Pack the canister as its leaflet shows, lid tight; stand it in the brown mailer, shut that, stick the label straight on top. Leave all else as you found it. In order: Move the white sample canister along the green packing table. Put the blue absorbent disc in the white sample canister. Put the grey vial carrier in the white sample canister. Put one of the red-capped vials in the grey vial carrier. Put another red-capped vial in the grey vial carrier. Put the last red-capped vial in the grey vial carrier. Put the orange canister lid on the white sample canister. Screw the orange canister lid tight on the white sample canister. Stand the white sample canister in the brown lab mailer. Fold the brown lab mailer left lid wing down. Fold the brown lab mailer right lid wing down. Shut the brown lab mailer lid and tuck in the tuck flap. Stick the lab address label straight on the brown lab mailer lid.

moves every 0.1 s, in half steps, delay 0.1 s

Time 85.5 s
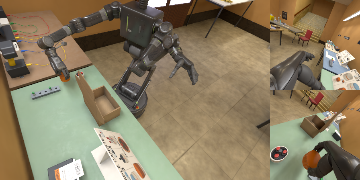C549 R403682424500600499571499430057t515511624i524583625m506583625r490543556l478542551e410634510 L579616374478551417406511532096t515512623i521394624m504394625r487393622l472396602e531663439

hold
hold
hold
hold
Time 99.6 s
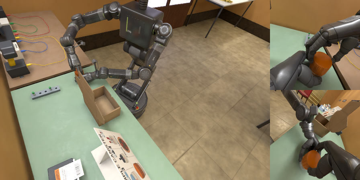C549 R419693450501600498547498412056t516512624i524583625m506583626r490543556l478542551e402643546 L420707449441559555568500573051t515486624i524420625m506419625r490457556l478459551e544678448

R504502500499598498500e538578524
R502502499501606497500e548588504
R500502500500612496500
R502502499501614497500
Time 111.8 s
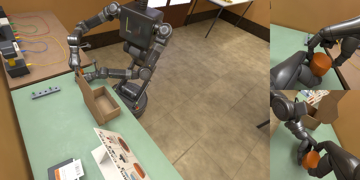C549 R420693450500600501508501400056t514511625i524582625m506583625r491540559l479540554e409656550 L420707449441559555568500573051t515486624i523420625m506420625r490457556l478459551e544678448

R502496499500614500500
R502496499499598503500r499501499l500501498
R502496499501560502500
hold
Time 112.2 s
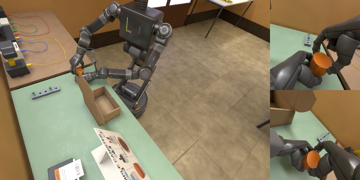C549 R420693450500600499439500421056t514511624i525582625m506583625r490541557l479541552e416666544 L420707449441559555568500573051t515486624i523420625m506420625r490457556l478459551e544678448

Rt503526496r500501499
hold
hold
hold
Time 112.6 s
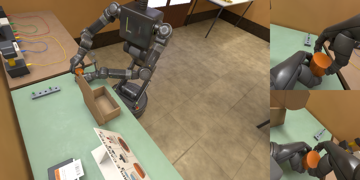C549 R419693450500600500432500427056t515511624i525582625m506583625r490542556l478542551e417667542 L420707449441559555568500573051t515486624i523420625m506420625r490457556l478459551e544678448

hold
R503494501
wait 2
R503494501
hold
Rt502523497i498489499m500487498
Rt501510499i499495499m500495499
Rt500499500i500501500m500501500
Rt500499500
Rt500498500i500502500m500501500
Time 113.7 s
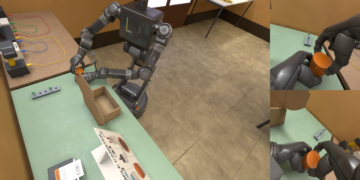C549 R419693450500600500432500427059t515509624i524583625m506584626r490542556l478542551e417667541 L420707449441559555568500573051t515486624i523420625m506420625r490457556l478459551e544678448

Rt500498500i500502500m500502500
Rt500496500i500504500m500504500
Rt500496500i500504500m500504500r500498503l500499501
Rt500498500m500502500r500498506l501498505
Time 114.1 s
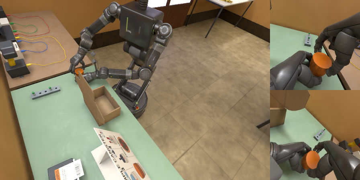C549 R419692450500600500432500427066t515506625i525586625m506587626r490542556l478542551e417667541 L420707449441559555568500573051t515486624i523420625m506420625r490457556l478459551e544678448

Ri499501500r500499505l500498504
Rt500501500r500500503l500499503
R503494501500488500500r500500502l500499505
R503488501500470500500r500500502
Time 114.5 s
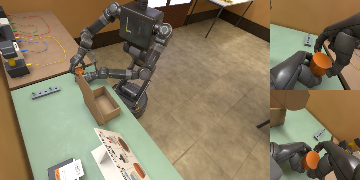C549 R420692450500600500432500426068t515505624i524588625m507588626r490541562l478539555e417667541 L420707449441559555568500573051t515486624i523420625m506420625r490457556l478459551e544678448

R503488501500440500500r500500502
R503492501500412500500r500500502 Lt500473494
R501496502500396500500r500500502
R500496500500394500500r500500502
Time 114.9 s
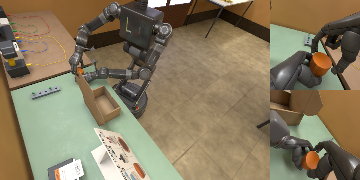C549 R420691450500600501472501404068t515505624i524588625m507588626r490540564l478539559e413661547 L420707449441559555568500573051t515486624i523420625m506420625r490457556l478459551e544678448

R502496499499394498500
R504496498499394498500
R502498499499392498500
R502498499499388498500
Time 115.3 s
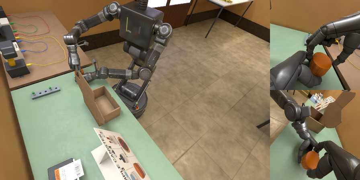C549 R420691450500600501543501410068t515505624i524588625m507588626r490540566l478539559e407653548 L420707449441559555568500573051t515486624i523420625m506420625r490457556l478459551e544678448

R502498499499388498500
R504496498498388501500
R504496500498388501500
R503496501500388500500
